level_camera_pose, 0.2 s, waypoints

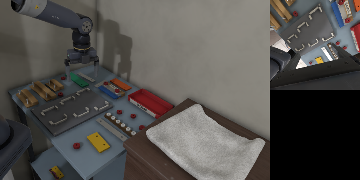R -181 455 798, 1 100 -2, 86 0 52, 110. Camera 652, 6 53 84, 99 -10 0
R455614449501600498586500552110

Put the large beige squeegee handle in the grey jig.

R432619465500600499576500565110
